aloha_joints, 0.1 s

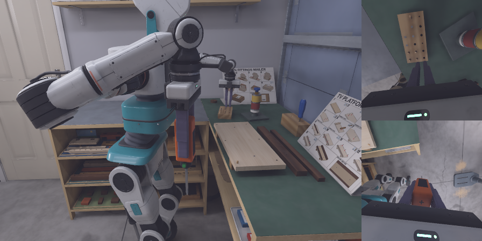R joints 101 92 -74 122 -75 113 33, 298 -421 283, 0 0 -100, -1 -100 0, 42. L joints 85 92 -96 96 90 -80 -84, 352 546 97, 0 -1 -100, 100 3 0, 12. Torso joints 388. Base. Camera 412 -894 542, -24 90 -36, 97 25 -2
[1.489, 1.611, -1.669, 1.683, 1.568, -1.393, -1.475, 0.09, 1.771, 1.607, -1.297, 2.126, -1.316, 1.975, 0.585, 0.33, 0.388, 0.000, 0.000, 0.000]

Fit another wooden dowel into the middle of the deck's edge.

[1.456, 1.609, -1.665, 1.514, 1.589, -1.370, -1.643, 0.13, 1.773, 1.604, -1.296, 2.125, -1.315, 1.978, 0.587, 0.25, 0.388, 0.000, 0.000, 0.000]
